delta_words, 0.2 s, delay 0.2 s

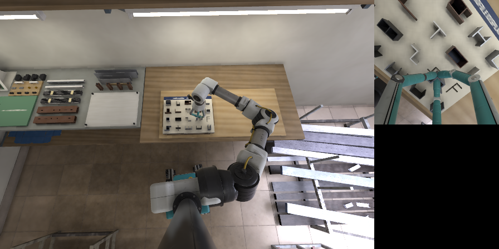R 72 1049 470, 1 100 0, 95 -1 31, 2, tips 0 -6 200, 7 4 199, -7 5 200. Base. Camera 1975, 0 93 36, 100 0 0

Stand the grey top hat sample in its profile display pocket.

R left 6 down 13 near 1 tipaway 0 close 2t500505498i495497498m507495497 B500500500
